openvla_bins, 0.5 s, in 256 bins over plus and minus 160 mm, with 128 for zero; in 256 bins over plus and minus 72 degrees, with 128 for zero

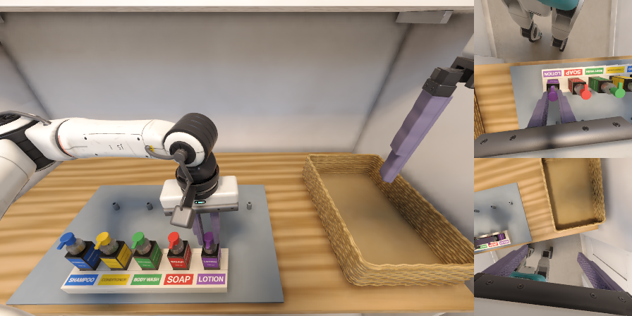R 277 32 237, 0 80 61, 94 21 -27, 128. L -64 180 418, 0 80 61, -100 5 -7, 22. Base. Head 20 37. Camera 561, 0 -80 -60

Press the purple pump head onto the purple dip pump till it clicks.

128 128 128 128 128 128 255 128 127 128 128 128 128 120 128 128 128 128 128
